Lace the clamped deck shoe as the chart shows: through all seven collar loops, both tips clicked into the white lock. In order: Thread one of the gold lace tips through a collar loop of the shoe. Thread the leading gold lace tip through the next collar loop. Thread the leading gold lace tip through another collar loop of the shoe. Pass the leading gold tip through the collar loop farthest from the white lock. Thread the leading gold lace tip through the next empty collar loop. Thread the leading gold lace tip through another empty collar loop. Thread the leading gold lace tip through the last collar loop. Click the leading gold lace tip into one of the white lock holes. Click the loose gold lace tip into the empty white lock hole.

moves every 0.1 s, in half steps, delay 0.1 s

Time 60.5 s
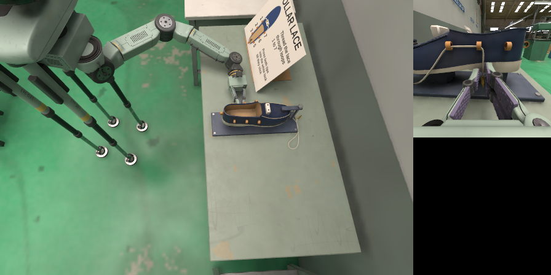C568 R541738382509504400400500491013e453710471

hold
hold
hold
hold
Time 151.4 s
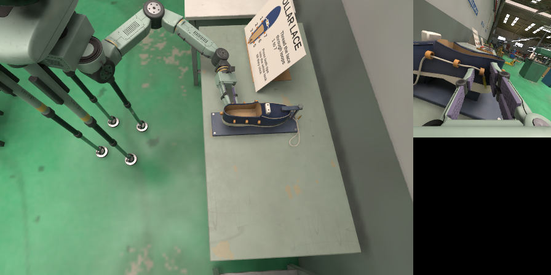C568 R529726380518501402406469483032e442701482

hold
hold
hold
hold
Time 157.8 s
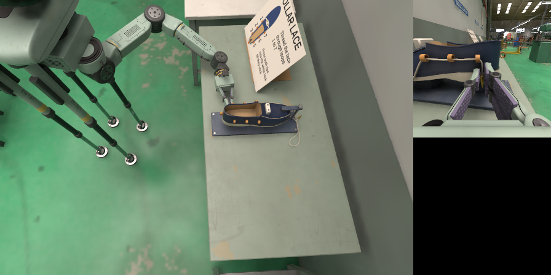C568 R528733380517502402401500483005e441708483

R501502498500500500500
hold
R501500498
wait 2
R497500510
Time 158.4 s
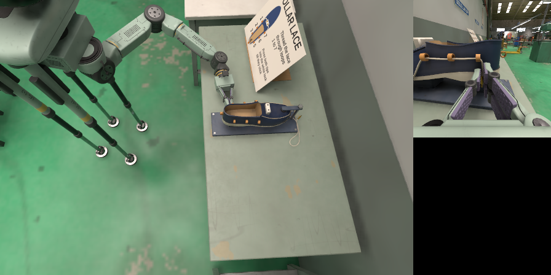C568 R528733380517503402402500483005e441708483

R494500521
R492508531
R490514530
R493512519
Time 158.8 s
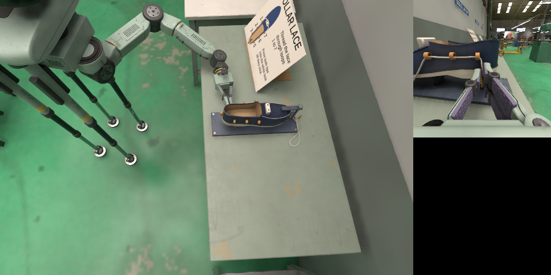C568 R526734385517503402402500483005e437709485

R497504505
hold
hold
B496500500
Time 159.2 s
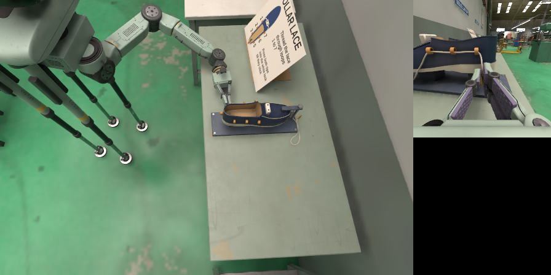C568 R525735386517502402401500483005e437709486

B486499500
B475499501
B473499501
B484499500
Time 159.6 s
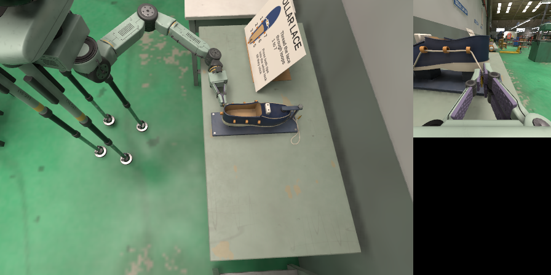C568 R517735388517502402402501483005e429709487

hold
hold
hold
hold
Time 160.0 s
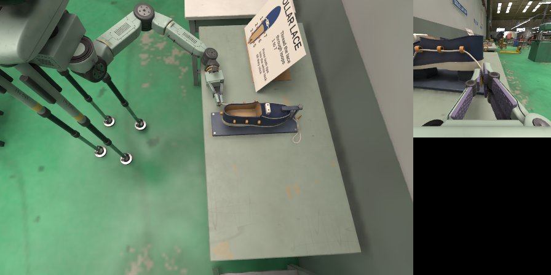C568 R516735388517502402401500483005e428709487

hold
hold
R491500502509490506500
R481500503517478515500
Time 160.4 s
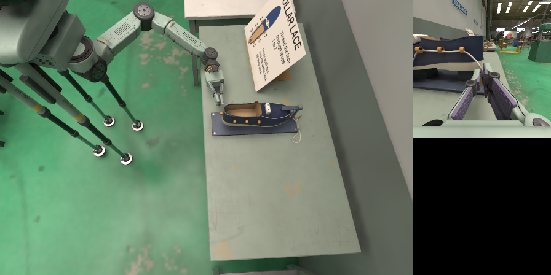C568 R516735388520505402402499480005e426707488

R476500504518474519500
R479500503517474521500
R481502501515474523500
R484500500512472524500
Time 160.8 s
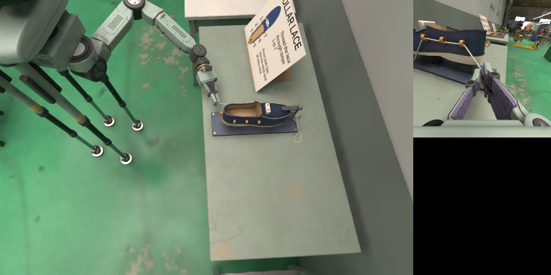C568 R511735388537521409409488460005e418694493

R486498498510472523500
R490498497508472523500
R495498497504472524500
R497496495502470523500
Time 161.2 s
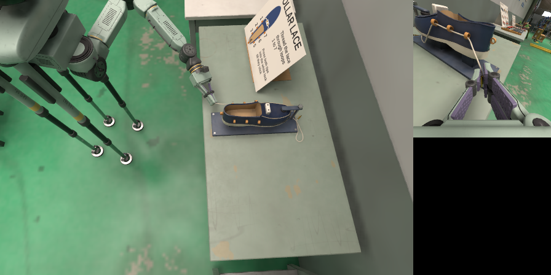C568 R509735388552535422425474439005e414681492

R498494493503470521500
R498492493501470521500
R498490491497470520500
R499490489493470519500
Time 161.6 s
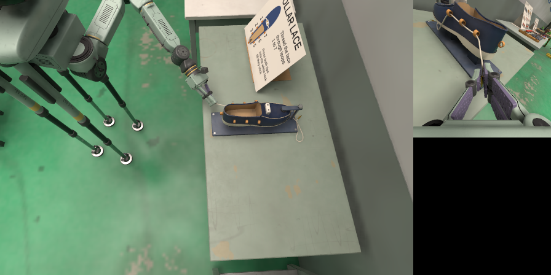C568 R508733386561542433443464426005e414673489

R499488489491470516500e506506500
R499488489490468516500
R497486489488468515500
R497486489486468513500
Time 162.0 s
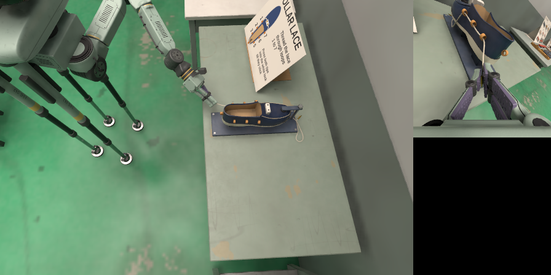C568 R508731384570546445467452419005e416675489

R499486489485468510500
R499486489483468508500
R499488489482470506500
R498490491481468503500
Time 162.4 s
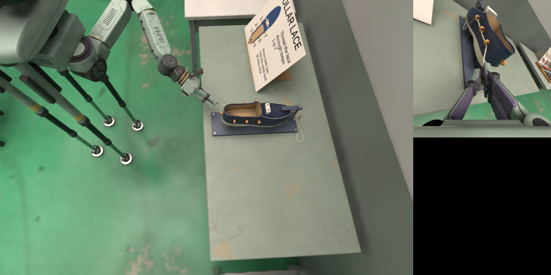C568 R507728382578545457490441420005e422685489

R500490492479468501500
R500492492478470498500
R502492492478472496500
R502492492478470496500
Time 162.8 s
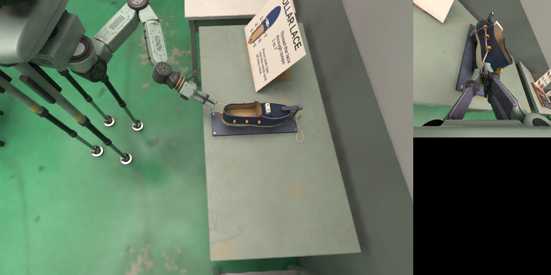C568 R508726380588537470508427432005e429698486

R502492492479470494500
R503494490477472492500
R505494491478472490500e544542458
R506494491478472488500
